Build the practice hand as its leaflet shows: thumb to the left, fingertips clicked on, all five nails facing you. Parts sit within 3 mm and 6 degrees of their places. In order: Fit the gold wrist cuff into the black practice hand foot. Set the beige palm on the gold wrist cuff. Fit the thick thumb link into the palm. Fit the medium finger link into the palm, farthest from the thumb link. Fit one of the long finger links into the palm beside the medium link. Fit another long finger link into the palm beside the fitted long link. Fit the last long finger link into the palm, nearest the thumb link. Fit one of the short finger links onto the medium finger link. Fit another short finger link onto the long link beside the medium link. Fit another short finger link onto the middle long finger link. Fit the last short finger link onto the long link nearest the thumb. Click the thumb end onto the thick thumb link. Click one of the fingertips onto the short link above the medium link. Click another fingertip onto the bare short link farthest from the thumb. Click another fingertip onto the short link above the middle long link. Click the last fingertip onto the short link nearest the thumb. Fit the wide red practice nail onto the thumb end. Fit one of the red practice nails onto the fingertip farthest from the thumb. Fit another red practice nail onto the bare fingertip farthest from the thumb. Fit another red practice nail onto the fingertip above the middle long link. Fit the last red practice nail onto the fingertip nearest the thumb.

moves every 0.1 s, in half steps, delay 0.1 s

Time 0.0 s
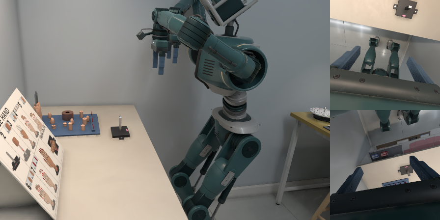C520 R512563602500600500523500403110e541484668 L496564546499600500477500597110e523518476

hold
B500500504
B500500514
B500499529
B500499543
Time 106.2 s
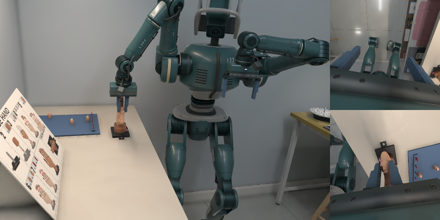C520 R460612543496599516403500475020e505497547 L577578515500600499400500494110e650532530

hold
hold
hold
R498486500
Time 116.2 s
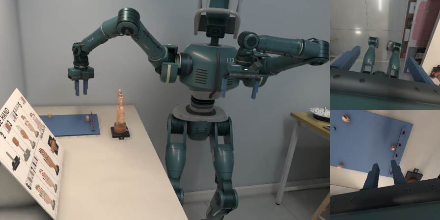C520 R403609577496600504571500570029e462518540 L577578515500600499400500494110e650532530

R381560522496452497500
R382558520496452497500
R392556520498456500500
R404552518498462500500
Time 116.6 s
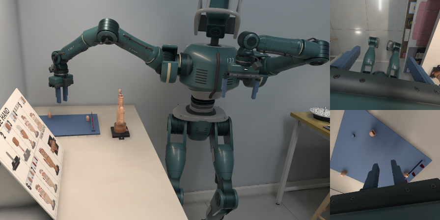C520 R378621581499600501543500590029e440531555 L577578515500600499400500494110e650532530

R431544512498474500500
R463536506498486500500
R486522502500494502500
hold
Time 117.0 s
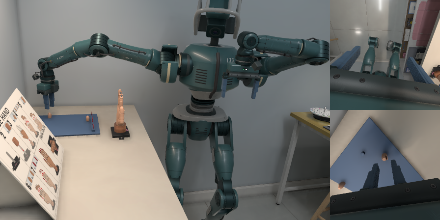C520 R363631584500600499524501597029e431547566 L577578515500600499400500494110e650532530

hold
hold
R498522500
R498542500
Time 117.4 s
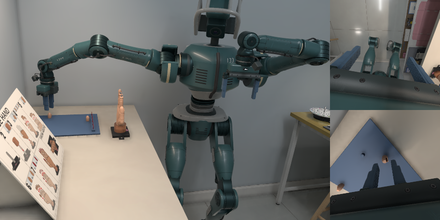C520 R363632584499600499523501597029e430547567 L577578515500600499400500494110e650532530

R500550500
R500544500
R500526500
hold
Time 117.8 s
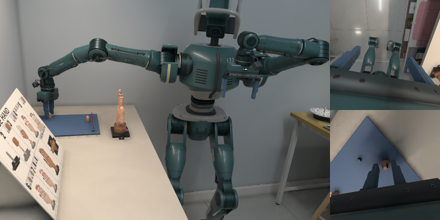C520 R363641584499600499523501597029e429552569 L577578515500600499400500494110e650532530

hold
R500500498500500500471
hold
R500500500
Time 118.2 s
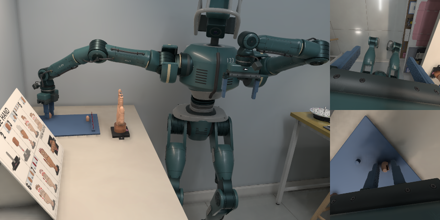C520 R363642584499600499523501597024e429553569 L577578515500600499400500494110e650532530

hold
hold
hold
R500476500
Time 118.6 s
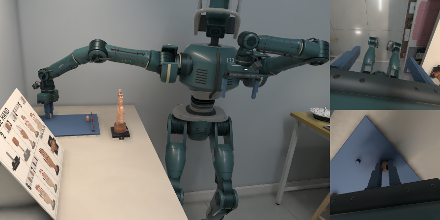C520 R363642584499600499523501597016e429553569 L577578515500600499400500494110e650532530

R502450498
R513430496500504500500
R531426493500512498500
R563430484500524498500
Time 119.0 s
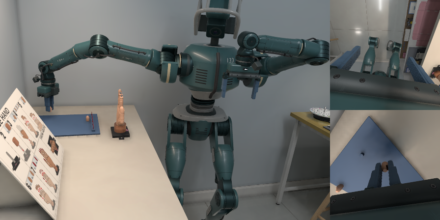C520 R365631584499600499526501597016e431547566 L577578515500600499400500494110e650532530

R595440476500536498500
R611442473500542500500e575408435
R615442473500544498500
R616444471500546498500
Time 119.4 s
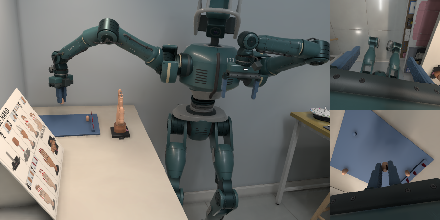C520 R384618579498600499550502587016e443529553 L577578515500600499400500494110e650532530

R616444471500546498500
R616444471500544498500
R616442471500544498500
R616444471500546498500
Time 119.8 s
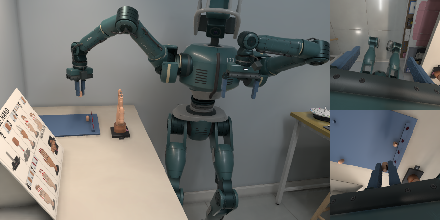C520 R408606573498600499575502566016e464516540 L577578515500600499400500494110e650532530

R616444471500546498500e622480456
R613446473501542496500
R613452473501538496500
R610466472500530498500
